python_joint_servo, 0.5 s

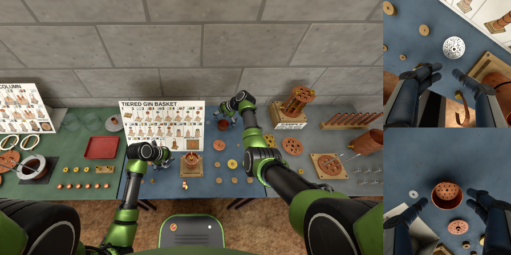R joints 3 31 53 39 -72 102, 672 -191 61, 0 -1 -100, -41 -91 1, 74, tips 0 -46 146, 12 45 147, -12 45 147. L joints -5 -14 114 33 -79 120, 399 136 83, 0 2 -100, 43 -90 -2, 19, tips 0 18 146, 12 -18 147, -12 -18 147. Torso joints 741. Base. Head 0 58. Camera 103 0 912, 53 0 -85, 0 -100 0
right.servo_j([0.058, 0.542, 0.918, 0.675, -1.252, 1.788])
right.gripper.move(0.074)
right.move_thumb(0.000, -0.046, 0.146)
right.move_index(0.012, 0.045, 0.147)
right.move_middle(-0.012, 0.045, 0.147)
left.servo_j([-0.090, -0.251, 1.986, 0.578, -1.374, 2.098])
left.gripper.move(0.019)
left.move_thumb(0.000, 0.018, 0.146)
left.move_index(0.012, -0.018, 0.147)
left.move_middle(-0.012, -0.018, 0.147)
torso.move(0.741)
base.move(0.000, 0.000, 0.000)
head.move(-0.001, 1.013)

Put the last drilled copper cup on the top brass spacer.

right.servo_j([0.053, 0.567, 0.812, 0.684, -1.185, 1.739])
right.gripper.move(0.069)
right.move_thumb(0.000, -0.043, 0.146)
right.move_index(0.012, 0.043, 0.147)
right.move_middle(-0.012, 0.042, 0.147)
left.move_thumb(0.000, 0.019, 0.146)
